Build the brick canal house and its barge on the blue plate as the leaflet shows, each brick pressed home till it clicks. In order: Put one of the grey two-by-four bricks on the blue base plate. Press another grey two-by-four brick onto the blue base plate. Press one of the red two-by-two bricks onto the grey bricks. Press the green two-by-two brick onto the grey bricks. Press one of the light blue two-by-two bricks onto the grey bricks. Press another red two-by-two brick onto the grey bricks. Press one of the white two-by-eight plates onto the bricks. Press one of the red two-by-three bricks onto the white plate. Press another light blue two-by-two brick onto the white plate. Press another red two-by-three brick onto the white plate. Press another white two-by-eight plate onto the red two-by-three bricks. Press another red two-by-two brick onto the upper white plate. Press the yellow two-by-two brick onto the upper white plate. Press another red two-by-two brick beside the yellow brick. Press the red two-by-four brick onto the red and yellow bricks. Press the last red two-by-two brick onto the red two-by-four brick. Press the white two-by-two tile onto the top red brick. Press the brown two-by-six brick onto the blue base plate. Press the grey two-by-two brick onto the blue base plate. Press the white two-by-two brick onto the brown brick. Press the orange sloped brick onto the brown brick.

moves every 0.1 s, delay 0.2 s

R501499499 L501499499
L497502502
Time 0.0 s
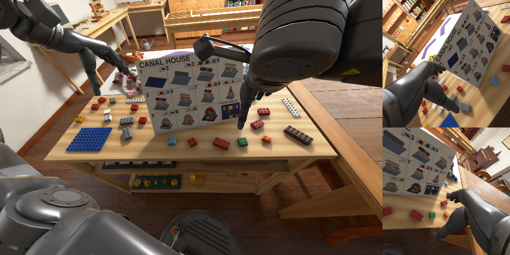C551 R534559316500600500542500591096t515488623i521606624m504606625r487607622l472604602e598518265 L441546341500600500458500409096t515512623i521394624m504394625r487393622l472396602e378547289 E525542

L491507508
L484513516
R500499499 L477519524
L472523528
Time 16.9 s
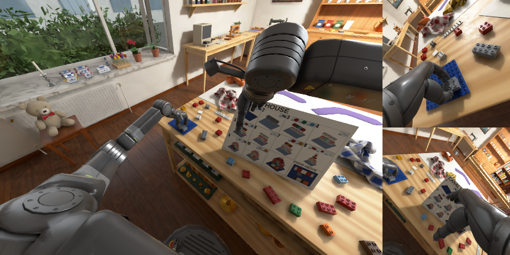C545 R541563330500600500542500591096t515488623i521606624m504606625r487607622l472604602e601522272 L486639401501600501434501425025t514475624i524436625m506435624r490458556l478458551e426599319 E525542

hold
hold
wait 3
L500507498t502481495i499510497m500508497
L500502499t500499500i500501500m500501500
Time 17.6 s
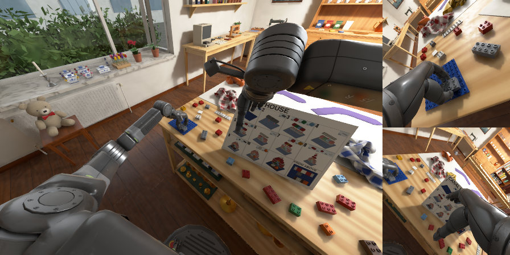C545 R541563330500600500542500591096t515488623i521606624m504606625r487607622l472604602e601522272 L486640401501600501434502425025t514476624i524436625m506435624r490458556l478458551e426599320 E525542

L501500499t500501500i500499500m500499500
L501498498t500501500i500498500
L500488498t500501500i500498500m500498500
L502476497500501500500t500501500i500497500m500497500
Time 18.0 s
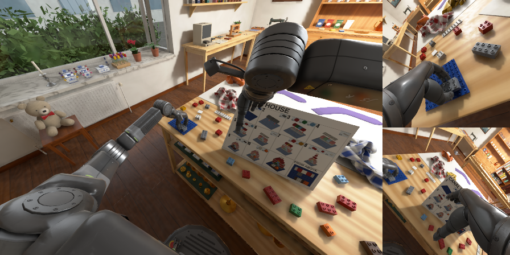C545 R541563330500600500542500591096t515488623i521606624m504606625r487607622l472604602e601522271 L486639400500600500434500425030t514479624i524434625m506433624r490458556l478458551e426599318 E525542

L508470495501507500500t500506500i500491500m500491500r500501504l501502502
L514473492500513500500t501510500i500486500m500486501l501503503
L517482491500517500500t501508500m500490501r500503504l500501504
L520489490500519500500r500501505l500501504
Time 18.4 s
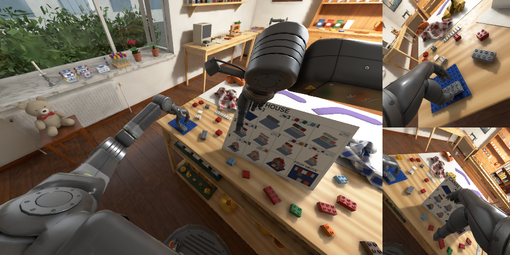C545 R541563330500600500542500591096t515488623i521606624m504606625r487607622l472604602e601522271 L489629398500600500427500432045t514484624i524425626m506424625r490459559l479460553e426595321 E525542

L521494489500519500500t500501500m500499500
L521496489500519500500m500499500r500499503
L520497489500519500500r500500502l501500502
L521497489500520500500r500500502
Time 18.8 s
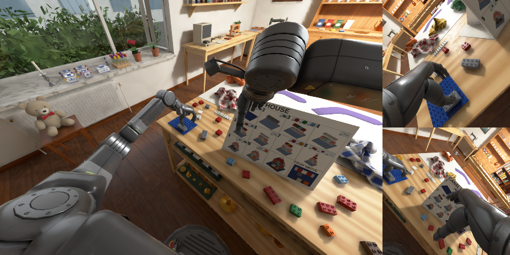C545 R541563330500600500542500591096t515488623i521606624m504606625r487607622l472604602e601522271 L497626394500600500411500455054t515488624i524419625m506419625r490460564l478461557e431594324 E525542

L521497489500520500500
L521497489500520500500l500500501
L520497489500519500500l500500501
L521496489500519500500
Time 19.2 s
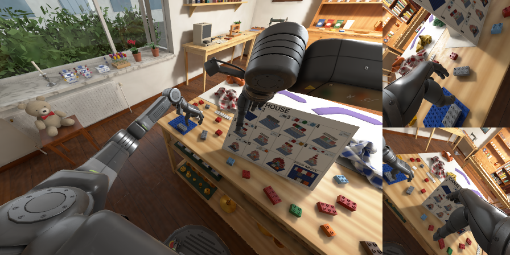C545 R541563330500600500542500591096t515488623i521606624m504606625r487607622l472604602e601522271 L506626390500600500402500483054t515488624i524419625m506419625r490460566l479461559e438592327 E525542

L521497489500519500500
L520499489500519500500
L519505490500518500500
L518510491500516500500
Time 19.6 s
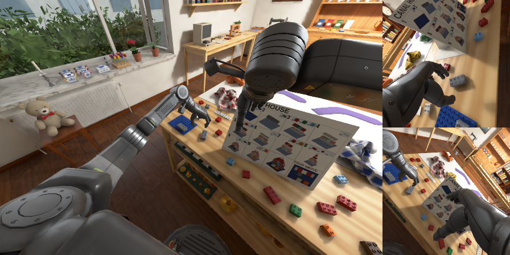C545 R541563330500600500542500591096t515488623i521606624m504606625r487607622l472604602e601522271 L515625386500600500401500511054t515488624i524419625m506419625r490460566l479461559e447589330 E525542

L512514493500511500500
L505514496501505500500
L501510498
L500505499
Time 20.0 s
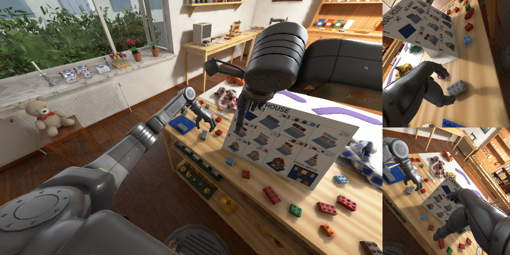C545 R541563330500600500542500591096t515488623i521606624m504606625r487607622l472604602e601522271 L520632383500600500404500528054t515488624i524419625m506419625r490460566l479461559e454589330 E525542

hold
hold
hold
L500507499t500495500i500505500m500505500
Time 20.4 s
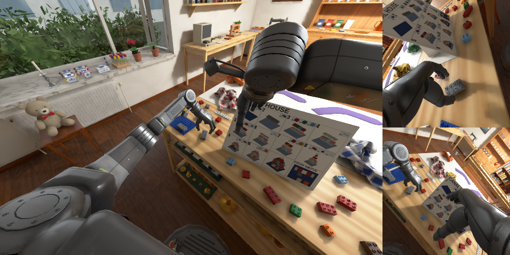C545 R541563330500600500542500591096t515488623i521606624m504606625r487607622l472604602e601522271 L520633383500600500404500527054t515488624i524419625m506419625r490460566l479461559e454589330 E525542

L499514499
L499516499t500495500i500505500m500505500
L499514499t500496500i500505500m500505500
L500510499t500496500i500505500m500505500
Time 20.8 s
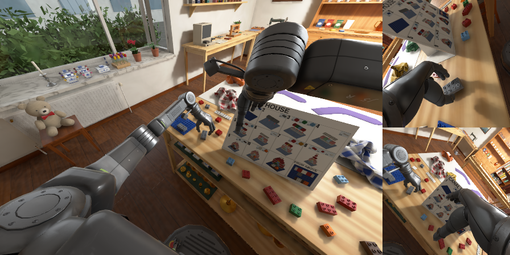C545 R541563330500600500542500591096t515488623i521606624m504606625r487607622l472604602e601522271 L519637383500600500404500527045t515484624i524424626m506424625r490460566l479461559e455591329 E525542

L500505499t500496500i500505500m500505500
L500501499t500496500i500506500m500505500
Lt500496500i500505500m500505500
Lt500496500i500506500m500505500
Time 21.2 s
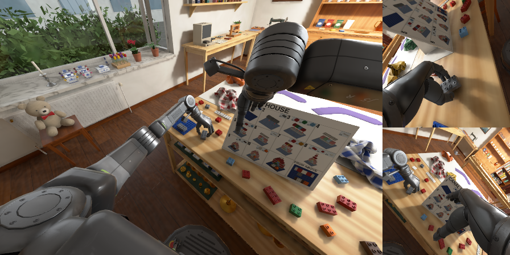C545 R541563330500600500542500591096t515488623i521606624m504606625r487607622l472604602e601522271 L519641383500600500404500527034t515479624i524430626m506430625r490460566l479461559e456591329 E525542

Lt500495500i500506500m500505500
Lt500494499i499503499m500503499
Lt502480494i498509497m500508496r500499498l500499498
Lt503467488i498515494m499514493r500500497l501500497
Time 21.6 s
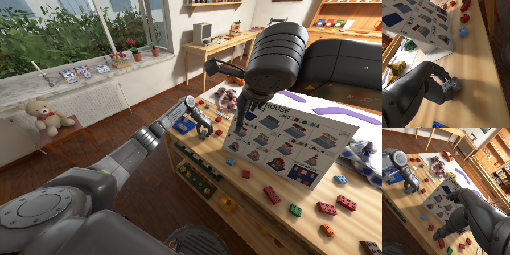C545 R541563330500600500542500591096t515488623i521606624m504606625r487607622l472604602e601522271 L519641383500600500404500527029t515478625i524435626m506434626r490460566l479461559e456591329 E525542

Lt504464486i498518494m499516493r500500497l501500497
L501497499t504464486i498519493m499518493r500500497l501499498
L501487499r500500497l500500498
L499476499500499500500r500500497l500500498
